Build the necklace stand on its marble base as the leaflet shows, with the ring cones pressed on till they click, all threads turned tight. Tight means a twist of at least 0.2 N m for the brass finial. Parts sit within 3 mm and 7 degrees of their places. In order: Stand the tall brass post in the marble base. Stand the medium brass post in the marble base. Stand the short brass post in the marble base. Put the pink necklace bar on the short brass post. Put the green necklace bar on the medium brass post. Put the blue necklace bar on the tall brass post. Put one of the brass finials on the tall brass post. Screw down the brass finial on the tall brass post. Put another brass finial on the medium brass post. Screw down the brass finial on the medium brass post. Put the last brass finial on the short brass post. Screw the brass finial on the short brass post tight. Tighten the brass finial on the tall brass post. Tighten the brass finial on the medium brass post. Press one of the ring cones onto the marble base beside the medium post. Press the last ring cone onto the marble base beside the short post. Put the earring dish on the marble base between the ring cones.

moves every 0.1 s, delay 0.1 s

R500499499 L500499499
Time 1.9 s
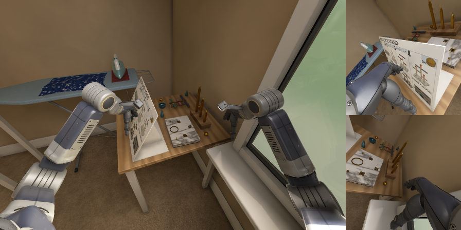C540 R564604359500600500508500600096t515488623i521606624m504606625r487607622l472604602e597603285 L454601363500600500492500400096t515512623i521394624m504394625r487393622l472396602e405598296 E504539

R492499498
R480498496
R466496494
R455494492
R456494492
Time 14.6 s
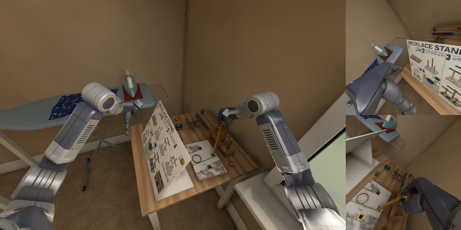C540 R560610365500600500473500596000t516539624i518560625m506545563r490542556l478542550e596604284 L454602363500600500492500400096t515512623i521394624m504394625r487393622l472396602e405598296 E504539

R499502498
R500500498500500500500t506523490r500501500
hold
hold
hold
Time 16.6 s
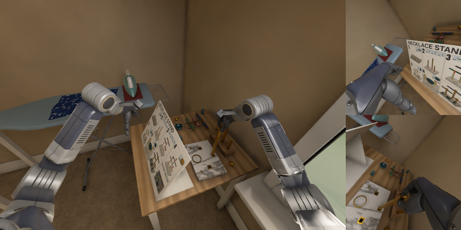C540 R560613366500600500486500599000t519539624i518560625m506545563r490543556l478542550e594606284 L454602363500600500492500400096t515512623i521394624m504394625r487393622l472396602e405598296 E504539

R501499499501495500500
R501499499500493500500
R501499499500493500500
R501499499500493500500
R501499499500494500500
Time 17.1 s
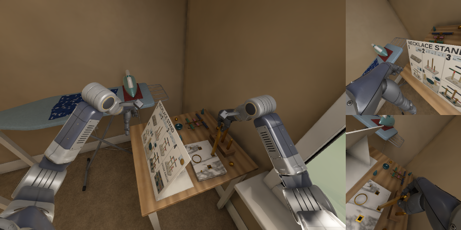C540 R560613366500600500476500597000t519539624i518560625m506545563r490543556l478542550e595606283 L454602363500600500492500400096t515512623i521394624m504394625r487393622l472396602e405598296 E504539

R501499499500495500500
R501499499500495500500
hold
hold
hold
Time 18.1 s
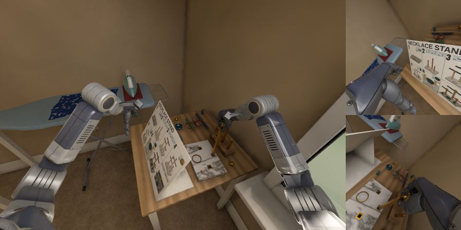C540 R561613366500600500469500595000t519539624i518560625m506545563r490543556l478542550e596606283 L454602363500600500492500400096t515512623i521394624m504394625r487393622l472396602e405598296 E504539

Rt501523490
hold
hold
R499499498500501500500
hold
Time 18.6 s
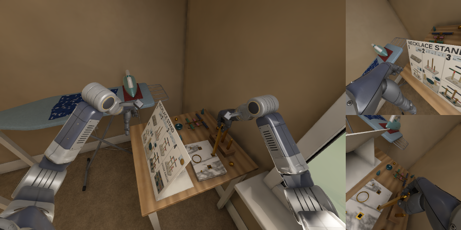C540 R561613366500600500469500595000t518539624i518560625m506545563r490543556l478542550e596606283 L454602363500600500492500400096t515512623i521394624m504394625r487393622l472396602e405598296 E504539

hold
hold
hold
hold
hold
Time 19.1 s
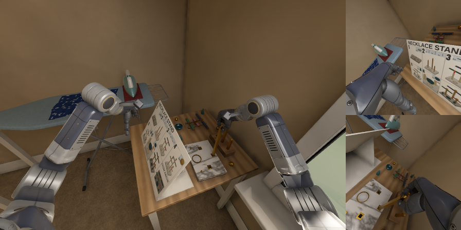C540 R560613365500600500469500595000t518539624i518560625m506545563r490543556l478542550e596606283 L454602363500600500492500400096t515512623i521394624m504394625r487393622l472396602e405598296 E504539

R500500500500502500500
R500501500500504500500
R500502500
R500503499
R500504499
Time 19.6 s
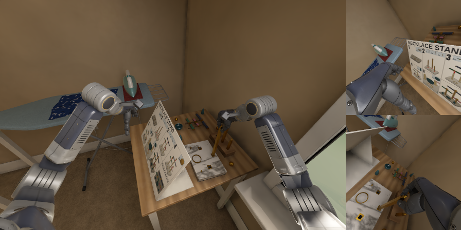C540 R561614366500600500473500596000t518539624i518560625m506545563r490543556l478542550e595606283 L454602363500600500492500400096t515512623i521394624m504394625r487393622l472396602e405598296 E504539

R500505498
R500506497
R500507495
R501508494
R501507494
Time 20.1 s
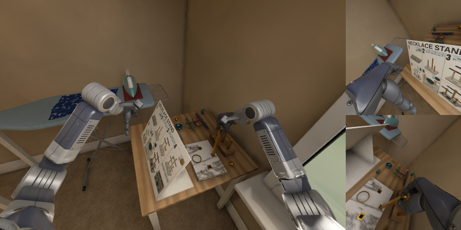C540 R561618365500600500473500596000t518539624i518560625m506545563r490543556l478542550e595609281 L454602363500600500492500400096t515512623i521394624m504394625r487393622l472396602e405598296 E504539

R500504496
hold
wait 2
R500500499
R500501499e503498500
hold
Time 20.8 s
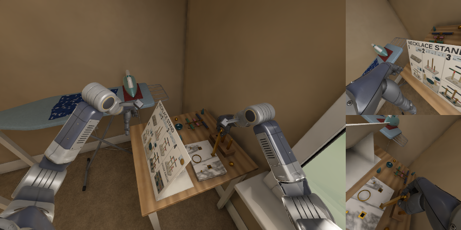C540 R561619364500600500473500596000t518539624i518560625m506545563r490543556l478542550e594610279 L454602363500600500492500400096t515512623i521394624m504394625r487393622l472396602e405598296 E504539

hold
R501501499t502517493i501481492
Rt501506498i500494498
Rt500499500i501501500
Rt500498500i501502500
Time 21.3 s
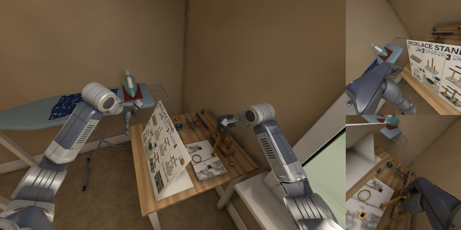C540 R561619364500600500473500596000t518538624i517560625m507545563r490543556l478542550e595610279 L454602363500600500492500400096t515512623i521394624m504394625r487393622l472396602e405598296 E504539

Rt500497500i500503500
Rt500496500i500504500
Rt499493500i499505500m500499505r500498503l500499503
Rt498494500i498502500m500498507r500499503
Ri498500500m500498507r500498506l501498506
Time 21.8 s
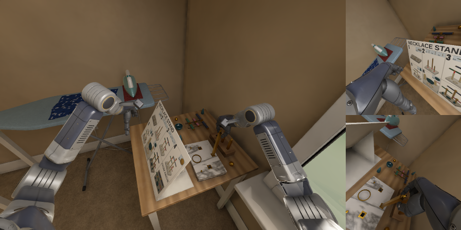C540 R561620364500600500473500596009t517531624i517566625m507544566r490542558l478541552e595610279 L454602363500600500492500400096t515512623i521394624m504394625r487393622l472396602e405598296 E504539

Ri498499500m500500506r500499504l501499503
Rt499499500m500500502
Rm500500502r500500502l500500502
Rm500501502r500500502
Rm500501502r500500502
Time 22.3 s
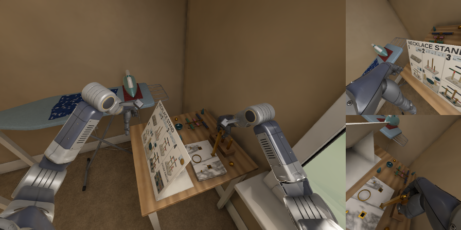C540 R561620364500600500473500596011t515528624i515566625m507543572r490541563l478539557e595610279 L454602363500600500492500400096t515512623i521394624m504394625r487393622l472396602e405598296 E504539

Rr500500502l501500502
R500499499
hold
hold
R500499499
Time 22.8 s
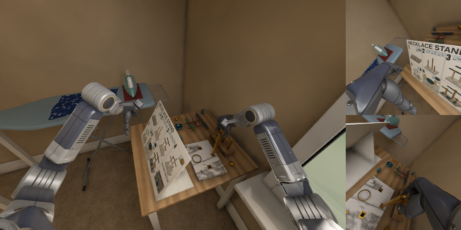C540 R561620364500600500473500596011t515528624i515566625m507544574r490541565l479539559e595610279 L454602363500600500492500400096t515512623i521394624m504394625r487393622l472396602e405598296 E504539

Rr500499501
hold
hold
hold
hold
hold
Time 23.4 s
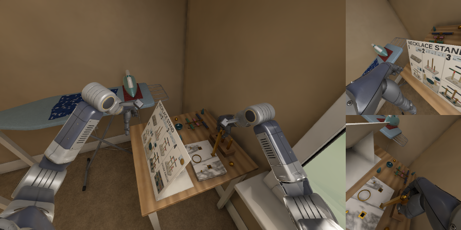C540 R561620364500600500473500596011t515528624i515566625m507544574r490540566l479539559e595610279 L454602363500600500492500400096t515512623i521394624m504394625r487393622l472396602e405598296 E504539

hold
R500487499
R501475500
R506471507
R513477516500499500500t500497500i500503500
R522495526500497500500
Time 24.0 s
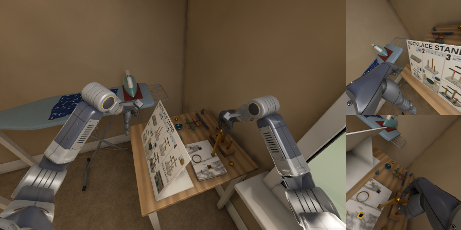C540 R562611365500600500473500596011t515528624i515566625m507544574r490540566l479539559e596605283 L454602363500600500492500400096t515512623i521394624m504394625r487393622l472396602e405598296 E504539

R528514534500497501500i500502500
R529523536500497501500
R528523534501497500500
R520521524
R511519512501499499500
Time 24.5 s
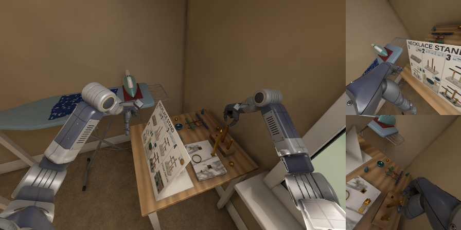C540 R576617382499600499468501595015t515525624i515568625m507544574r490540566l479539559e596598289 L454602363500600500492500400096t515512623i521394624m504394625r487393622l472396602e405598296 E504539

R505512504
hold
R500500500
hold
hold
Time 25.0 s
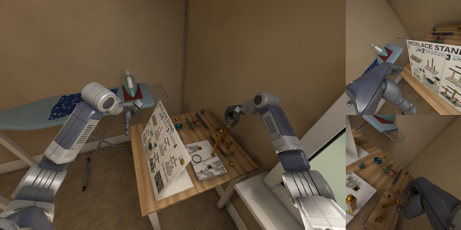C540 R579623386500600500467500594015t515525624i515568625m507544574r490540566l479539559e595598290 L454601363500600500492500400096t515512623i521394624m504394625r487393622l472396602e405598296 E504539

hold
R500510499
R500521500500499500500e498506496
R500525500e498507496
R501522499e498507496
R500513498
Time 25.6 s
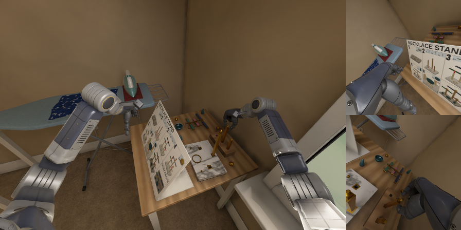C540 R579628387500600500466500594015t515525624i515568625m507544574r490540566l479539559e594600289 L454602363500600500492500400096t515512623i521394624m504394625r487393622l472396602e405598296 E504539

hold
hold
R500499499t500504500i500497500
Ri500496500
Rt500504500i500496500
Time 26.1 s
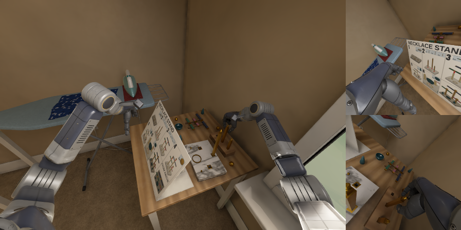C540 R579633387500600500466500594014t515526624i515567625m507544574r490540566l479539559e594602288 L454601363500600500492500400096t515512623i521394624m504394625r487393622l472396602e405598296 E504539

Rt500504500i500496500
Ri500496500
Rt499503500i500495500
Rt500503500i501495500
Rt500503500i501495500
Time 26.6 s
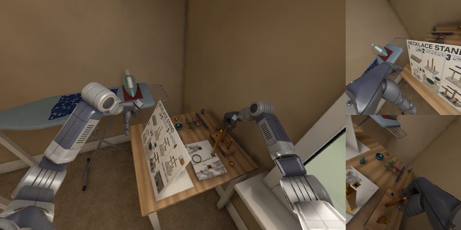C540 R579633387500600500466500594005t515532624i515561625m507544574r490540566l479539559e594602288 L454601363500600500492500400096t515512623i521394624m504394625r487393622l472396602e405598296 E504539

Rt500504500i501495500
Rt500504499i500495498r500500499
Rt501514495i502486494m500500498r500500497l500500498
Rt503523491i504479490m500500497
Rt503524490i504478489m500500497r500500497l501500497
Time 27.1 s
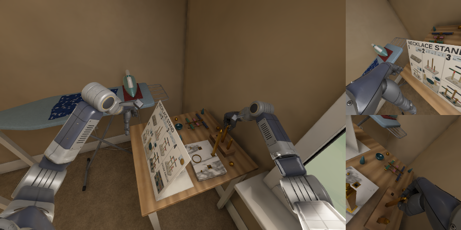C540 R579633387500600500466500594000t515535624i516556625m507544573r490540565l479539558e594602288 L454601363500600500492500400096t515512623i521394624m504394625r487393622l472396602e405598296 E504539

Rt503524490i504477489m500500497r500500497
Rm500500497r500500497l501501498
Rm500500497r500500497l500500498
Ri502477489m500500497r500500497l500500498
R500497499
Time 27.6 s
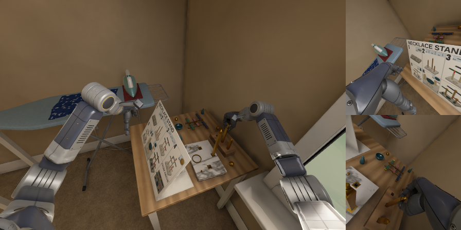C540 R579633387500600500466500594000t514536624i518556625m507544568r490540560l479540555e594602288 L454601363500600500492500400096t515512623i521394624m504394625r487393622l472396602e405598296 E504539

R500488499t505524490m500500497r500501497l500501498
R499477499
R493467497m500500497l500501498
R485463494500501500500
R471476490500502500500t506524490m500501498r500501499l500501499
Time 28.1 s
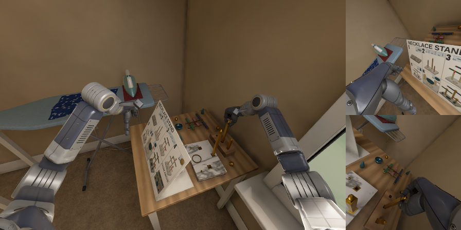C540 R577623386500600500466500594000t514536624i518556625m507544564r490540557l478541552e594599290 L454601363500600500492500400096t515512623i521394624m504394625r487393622l472396602e405598296 E504539

R458493486500503500500
R452503484500503500500
R452504484500503500500r499502500e489510499
R453504484500503500500e489508501
R458505486500503500500
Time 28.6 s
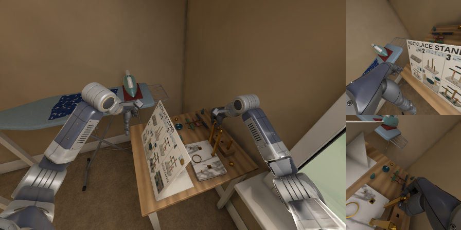C540 R554621379500600500471500596000t515536624i518556625m507545562r490542556l478542551e591603290 L454602363500600500492500400096t515512623i521394624m504394625r487393622l472396602e405598296 E504539

R470508490
R484509494
R494508496
R498503498
hold
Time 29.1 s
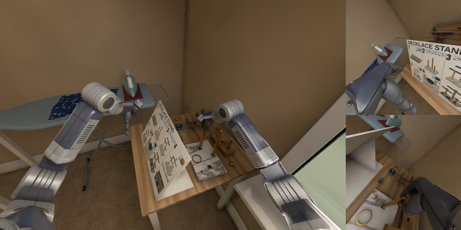C540 R543625375500600500473500596000t515536624i518556625m507545562r490543556l478542551e586607290 L454602363500600500492500400096t515512623i521394624m504394625r487393622l472396602e405598296 E504539

R500500499
hold
hold
hold
R500500499500503500500
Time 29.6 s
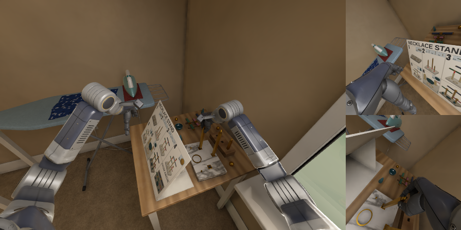C540 R543625375500600500473500596000t515536624i518556625m507545562r490543556l478542551e586607290 L454602363500600500492500400096t515512623i521394624m504394625r487393622l472396602e405598296 E504539

R500501500500506500500t507524490i503477490r500500499
R500502500500506500500
R500502500500506500500
R500502499500507500500t502523490
R501501499500506500500
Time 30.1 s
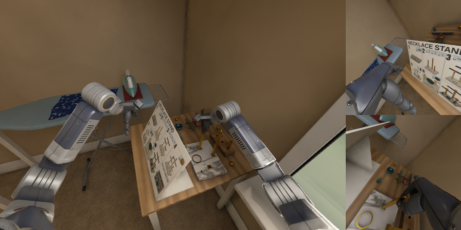C540 R543626376500600500483500599000t520536624i516557625m507545562r490543556l478542551e585607290 L454602363500600500492500400096t515512623i521394624m504394625r487393622l472396602e405598296 E504539

R501501499500504500500
Rt499522491i505476489
R500500499500501500500
hold
hold
